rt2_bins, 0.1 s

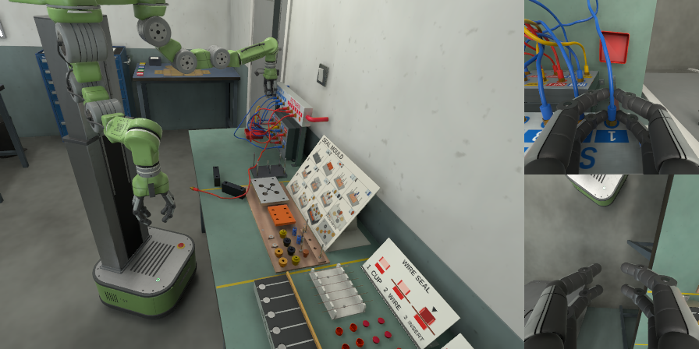R 406 -419 178, 0 0 -100, 82 57 0, 27, tips 18 -21 147, 18 21 146, -18 22 146, -18 -21 146. L 501 641 256, 5 4 -100, -48 88 1, 3, tips 18 9 146, 18 -10 146, -18 -11 146, -18 13 147. Base. Camera 836 -1011 756, -17 83 -52, 97 24 6

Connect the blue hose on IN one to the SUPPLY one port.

0 128 128 128 128 128 128 202 128 128 128 128 128 128 128 128 128 128 128 128 128 128 128 128 128 128 207 128 130 128 128 126 128 128 127 128 128 130 128 128 128 128
